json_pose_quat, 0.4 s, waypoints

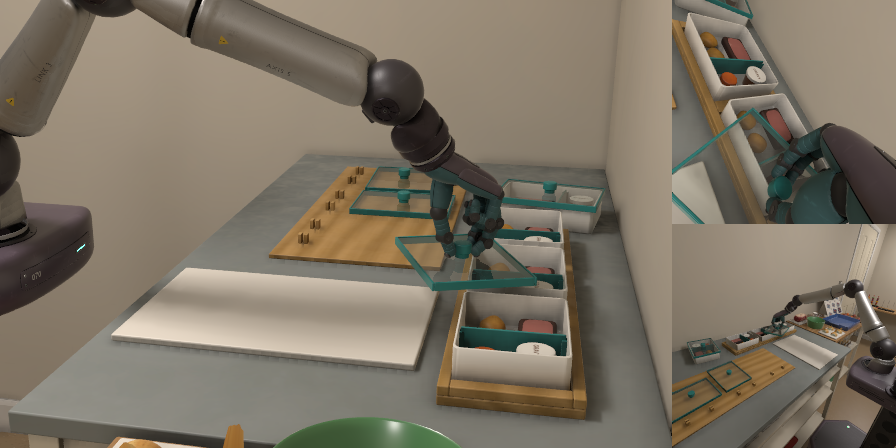R 708 72 951, 0 0 -100, 81 58 0, 17, tips 15 31 124, 23 63 125, 6 63 125, -10 42 58, -22 41 53. Base. Camera 793 -1044 1322, -21 93 -30, 98 22 0
{"arm": {"position": [0.708, 0.072, 0.951], "rotation": [0.001, -0.458, -0.889, -0.001], "gripper": 0.017, "thumb": [0.015, 0.031, 0.124], "index": [0.023, 0.063, 0.125], "middle": [0.006, 0.063, 0.125], "ring": [-0.010, 0.042, 0.058], "little": [-0.022, 0.041, 0.053]}, "base": [0.000, 0.000, 0.000]}

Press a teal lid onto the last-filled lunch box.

{"arm": {"position": [0.759, -0.029, 0.953], "rotation": [-0.003, -0.591, -0.807, 0.001], "gripper": 0.003, "thumb": [0.015, 0.037, 0.122], "index": [0.023, 0.061, 0.124], "middle": [0.006, 0.058, 0.124], "ring": [-0.010, 0.042, 0.059], "little": [-0.021, 0.041, 0.052]}}
